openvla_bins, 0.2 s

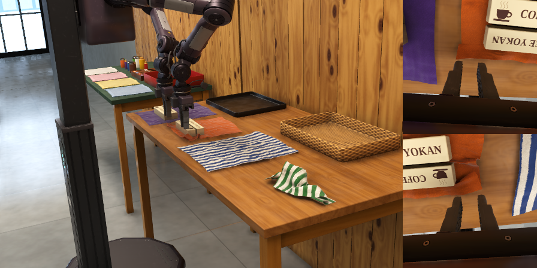R -63 -35 1856, 6 95 31, 36 26 -89, 22. L -141 -86 2036, 6 95 30, 37 26 -89, 21. Base. Camera 588, -6 -95 -30

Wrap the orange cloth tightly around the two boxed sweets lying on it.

127 128 128 127 126 127 51 128 128 128 128 128 128 48 128 128 128
